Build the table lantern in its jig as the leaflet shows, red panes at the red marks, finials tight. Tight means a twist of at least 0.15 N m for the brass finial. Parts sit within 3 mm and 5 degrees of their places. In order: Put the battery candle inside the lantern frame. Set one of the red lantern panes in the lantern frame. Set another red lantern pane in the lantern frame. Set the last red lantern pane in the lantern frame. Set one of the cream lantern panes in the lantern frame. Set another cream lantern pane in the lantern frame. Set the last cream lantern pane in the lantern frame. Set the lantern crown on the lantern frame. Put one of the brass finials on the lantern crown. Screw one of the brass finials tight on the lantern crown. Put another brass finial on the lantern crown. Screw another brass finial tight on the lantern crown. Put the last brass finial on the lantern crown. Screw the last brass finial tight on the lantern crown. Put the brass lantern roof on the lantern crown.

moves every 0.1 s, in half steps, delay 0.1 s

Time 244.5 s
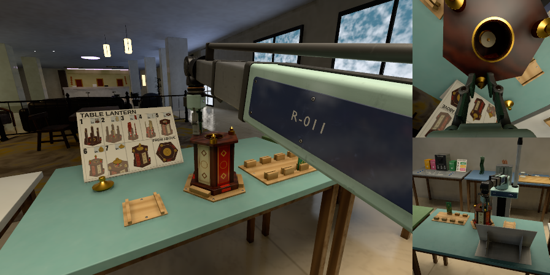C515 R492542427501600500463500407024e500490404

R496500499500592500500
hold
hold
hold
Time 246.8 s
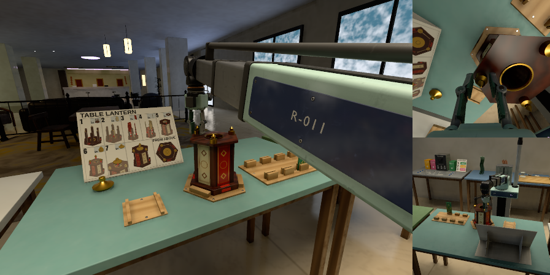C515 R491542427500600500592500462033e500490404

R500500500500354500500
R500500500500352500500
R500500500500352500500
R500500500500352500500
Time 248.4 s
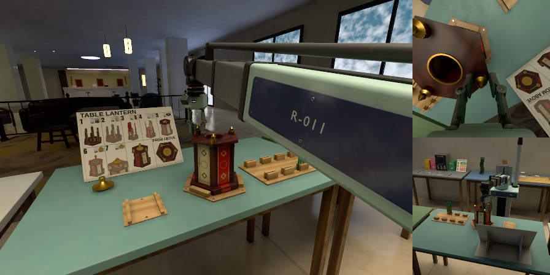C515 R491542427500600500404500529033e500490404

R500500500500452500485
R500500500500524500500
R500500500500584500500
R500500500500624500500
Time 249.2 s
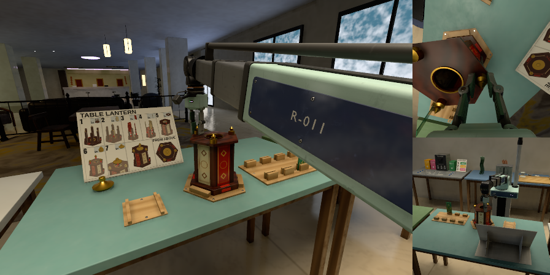C515 R491542427500600500427500569024e500490404

R500500500500648500500
R500500500500648500500
R501500498500648500500
R501500498500648500500
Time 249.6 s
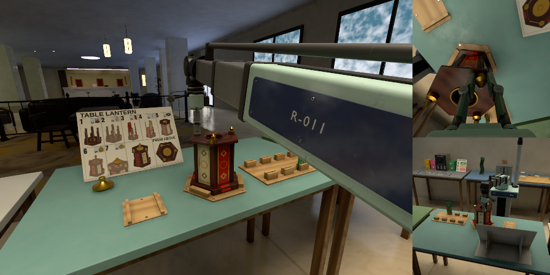C515 R491542427500600500492500600024e500490405

R501500498500646500500
R500500497500646500500
R500500497500648500500
R500500497500648500500
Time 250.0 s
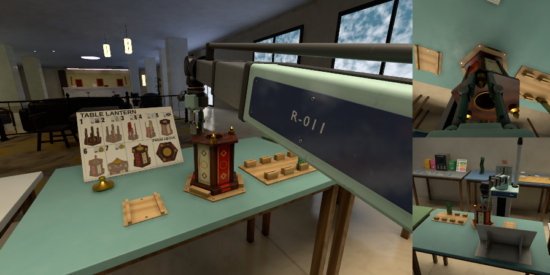C515 R491542428499600500576500565024e500490405

R500500497500648500500
R500500497500648500500
R500500497500648500500
R500500497499648502500
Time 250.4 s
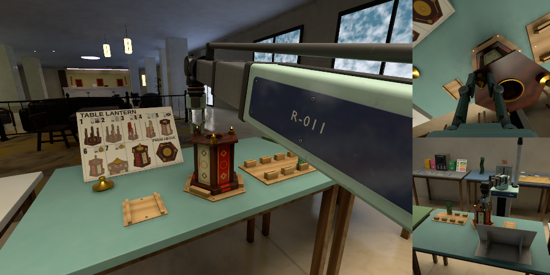C515 R491542428500600501599500487024e500490404

R500500497499646502500
R498500496499646502500
R497500498499648502500
R497500498500648500500
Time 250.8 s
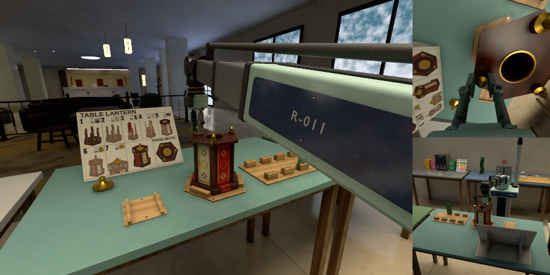C515 R491542427500600501557501418024e500490404

R497500498500648500500
R498500499500646500500
R498500499499648502500
R498500499500648500500
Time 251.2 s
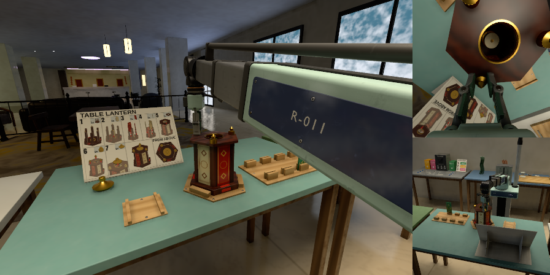C515 R491542427501600500477500403024e500490404

R498500499500640500500
R497500500500600500500
R497498500500556500500
hold
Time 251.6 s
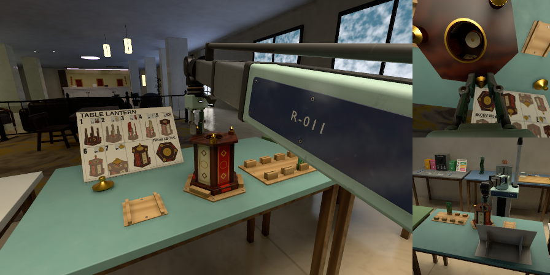C515 R491542427501600500419500441024e500490404

hold
hold
hold
R497498500502452501510
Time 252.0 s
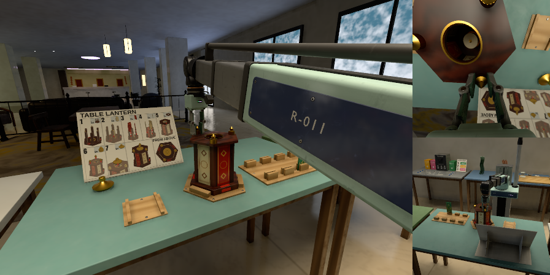C515 R491542427501600500416501446024e500490404

R497498500502406501509
R497498500500370500500
R500500500500356500500
R502500501500354500500
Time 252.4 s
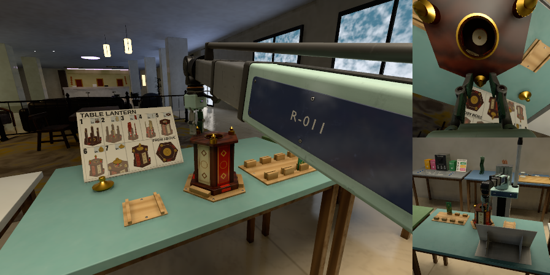C515 R491542427500600500444501417034e499490404

R502500501500354500500
R500500500500352500500
R500500500500352500500
R500500500500352500500
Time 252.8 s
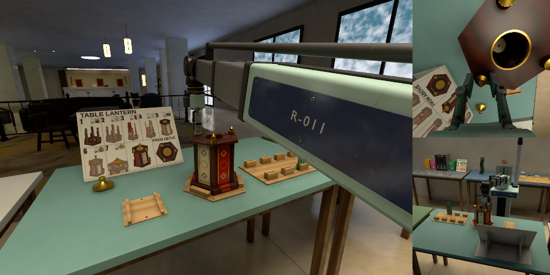C515 R491542427500600501533501406033e500490404

R500500500500352500500
R500500500500352500500
R500500500500352500500
R500500500500354500500
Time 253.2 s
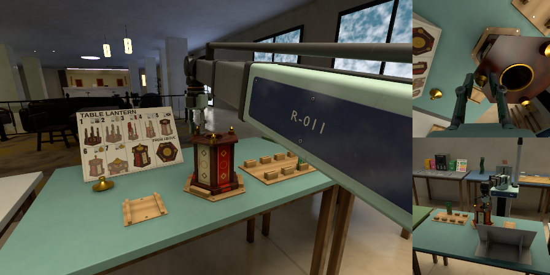C515 R491542427499600500592501462033e500490404

R500500500500354500500
R500500500500354500500
R500500500501352498500
R500500500501352498500
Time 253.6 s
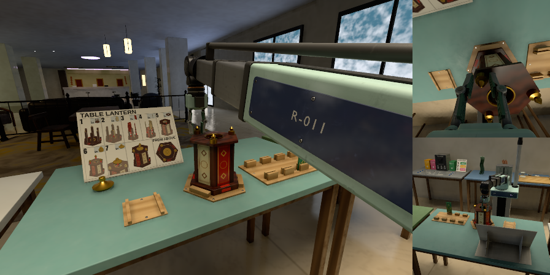C515 R491542427499600500591501542033e500490404

R500500500501352498500
R500500500500352500500
R500500500500352500500
R500500500500352500500
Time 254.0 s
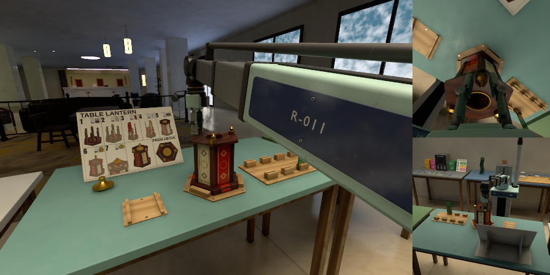C515 R491542427500600500529500596033e500490404

R500500500500352500500
R500500500500354500500
R500500500500354500500
R500500500500352500500
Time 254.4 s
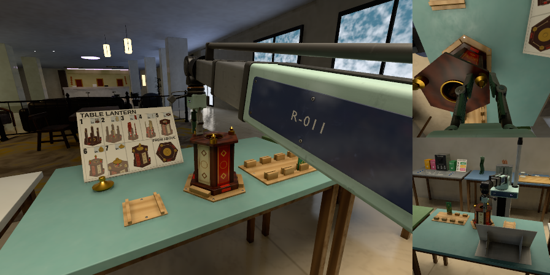C515 R491542427500600500457500590033e500490404

R500500500500352500500
R500500500500352500500
R500500500500360500500
R500500500500400500500
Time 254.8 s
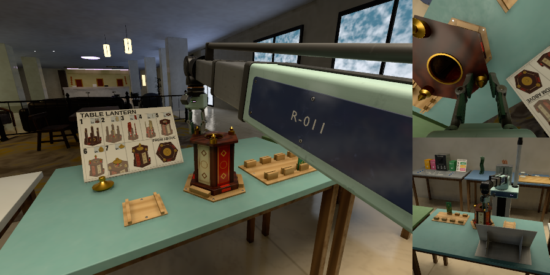C515 R491542427500600500402500519033e500490405

R500500500500452500485
R500500500500524500500
R500500500500584500500
R498500499500624500500
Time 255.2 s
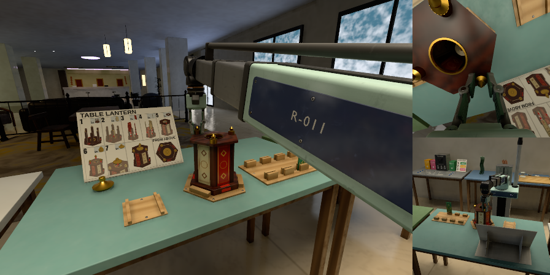C515 R491542427500600500400500498024e500490405

R498500499500640500500
R498500499500646500492
R500500500500648500500
R500500500500648500500
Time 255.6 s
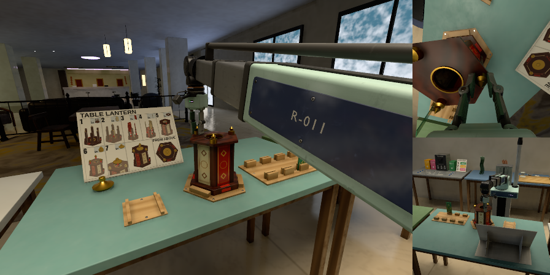C515 R491542427500600500427500569024e500490405

R500500500500648500500
R498500499500648500500
R498500499500648500500
R498500499500648500500
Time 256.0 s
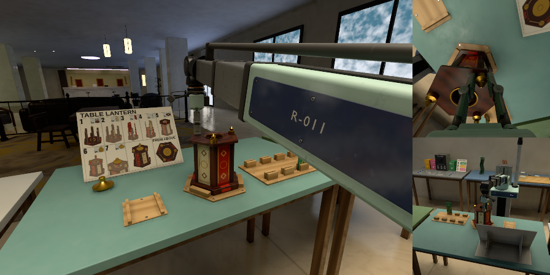C515 R491542427500600500503500600024e500490405

R498500499500646500500
R500500497500646500500
R500500497500648500500
R500500497500648500500
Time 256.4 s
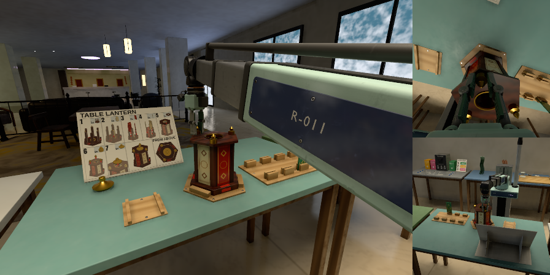C515 R491542427500600500576500565024e500490404

R500500497500648500500
R498500499500648500500
R498500499500648500500
R498500499500648500500
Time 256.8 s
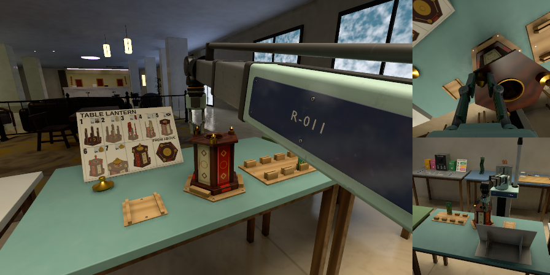C515 R491542427500600500599500487024e500490404

R498500499499646502500
R498500499499646502500
R498500499500648500500
R498500499500648500500
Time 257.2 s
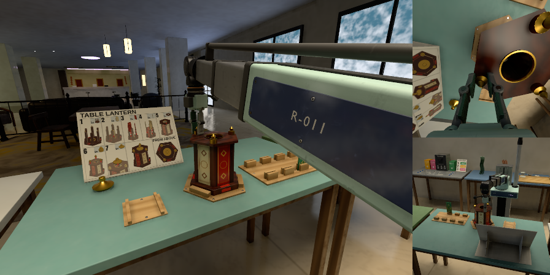C515 R491542427500600500557500418024e500490404

R498500499500648500500
R498500499500648500500
R498500499500648500500
R498500499500648500500
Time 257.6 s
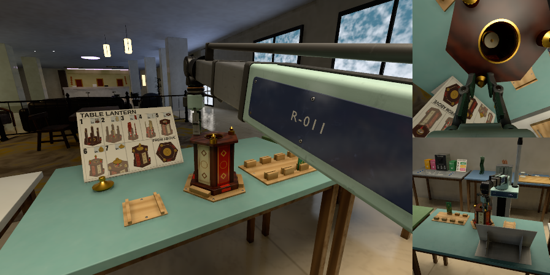C515 R491542427500600500477500403024e500490404

R498498499502640501500
R498498499502600501500
R498498499500556500500
R498498499500522500500
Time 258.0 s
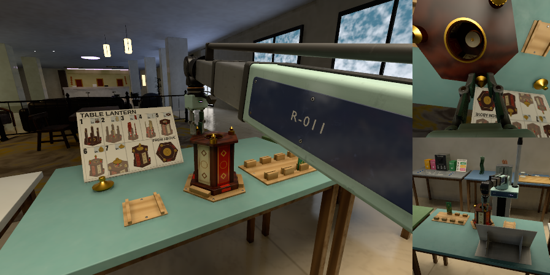C515 R491542427500600500419500441024e500490404

hold
hold
hold
R498498499500452500510
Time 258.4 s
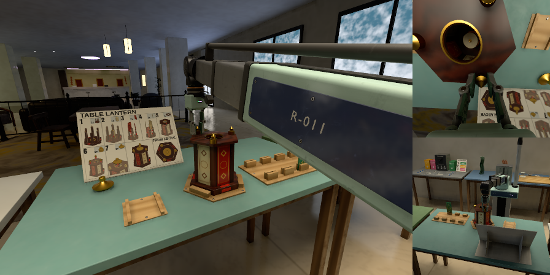C515 R491542427500600500416500446024e500490404

R498498499500406500509
R498498499500370500500
R500500500500356500500
R502502501500354500500
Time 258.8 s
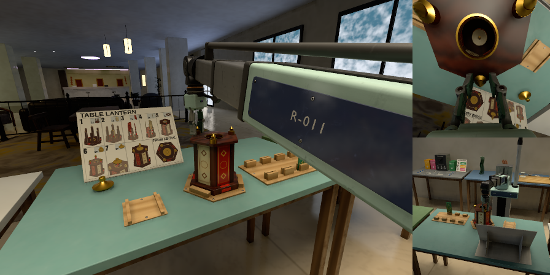C515 R491542427500600500444500417033e499490404

R502500501500352500500
R500500500500352500500
R500500500500352500500
R500500500500354500500
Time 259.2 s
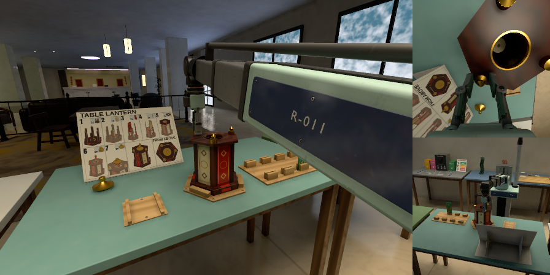C515 R491542427500600500533500406033e500490404

R500500500500354500500
R500500500500352500500
R500500500500352500500
R500500500500352500500
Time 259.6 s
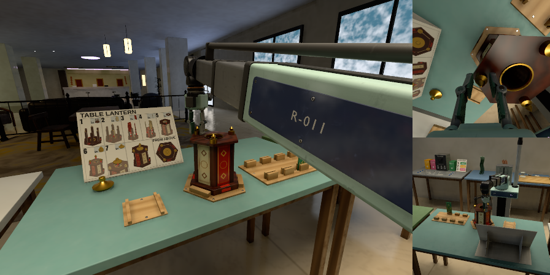C515 R491542427500600500592500461033e500490404

R500500500500352500500
R500500500500352500500
R500500500500354500500
R500500500500354500500
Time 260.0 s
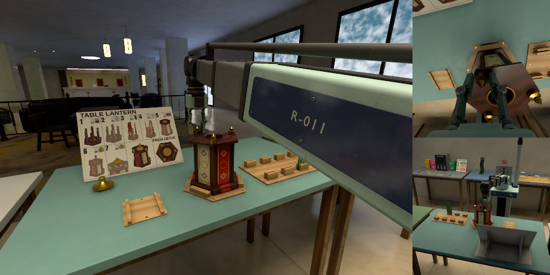C515 R491542427499600500590501543033e500490404

R500500500500354500500
R500500500500352500500
R500500500500352500500
R500500500501352498500
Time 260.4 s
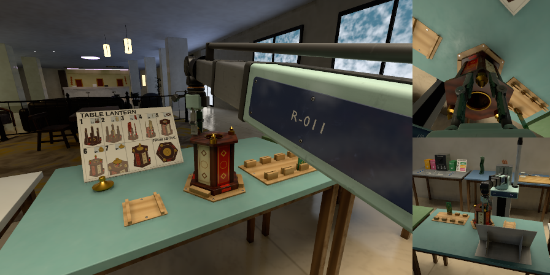C515 R491542427500600499529501596033e500490404

R500500500500352500500
R500500500500352500500
R500500500500352500500
R500500500500352500500
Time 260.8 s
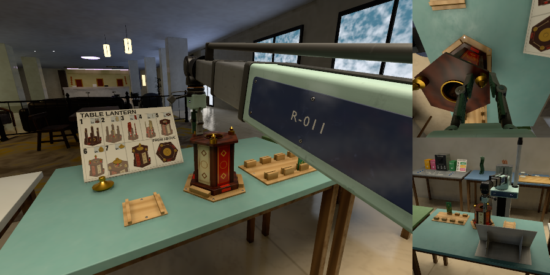C515 R491542427500600499448501586033e500490405

R500500500500354500500
R500500500500354500500
R500500500500360500500
R500500500500398500500
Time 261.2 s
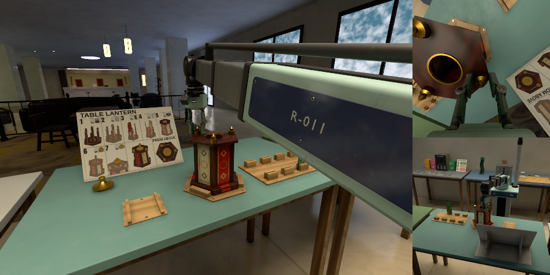C515 R491542427501600500402501519033e500490404

R500500500500450500485
R500500500500524500500
R500500500500586500500
R500500500500624500500
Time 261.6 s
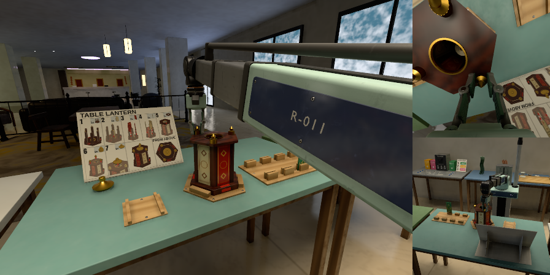C515 R491542427501600500400501498024e500490404

R500500500500640500500
R500500500500646500492
R500500500500648500500
R500500500500648500500
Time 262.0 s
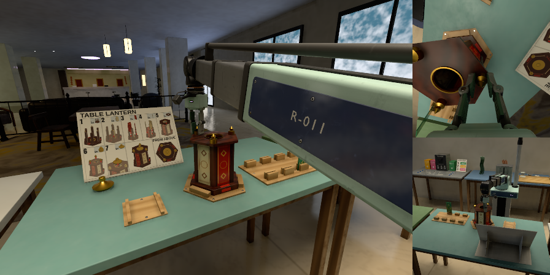C515 R491542427500600500427500569024e500490405

R500500500500648500500
R500500500500648500500
R501500498500648500500
R501500498500648500500
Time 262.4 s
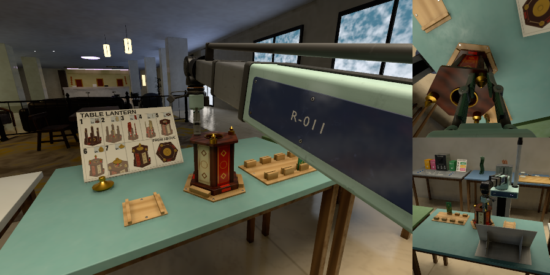C515 R491542427500600500503500600024e500490405

R501500498500648500500
R501500498500646500500
R500500497500646500500
R500500497500648500500
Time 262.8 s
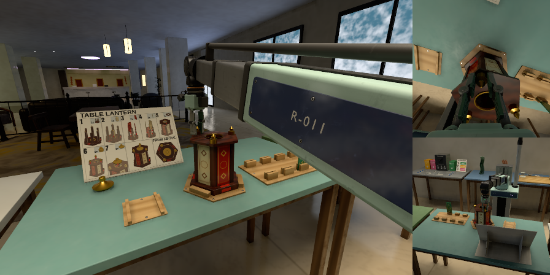C515 R491542427500600500576500565024e500490404

R500500497500648500500
R500500497500648500500
R500500497500648500500
R500500497499648502500
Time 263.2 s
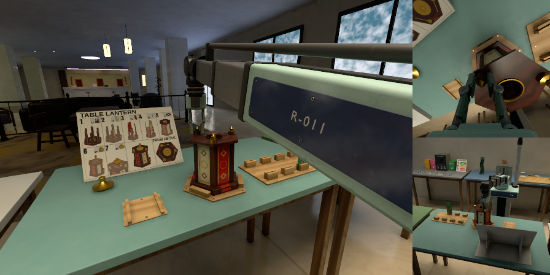C515 R491542427500600500599500487024e500490404

R500498497499648502500
R498498499499646502500
R498498499500646500500
R498498499500648500500
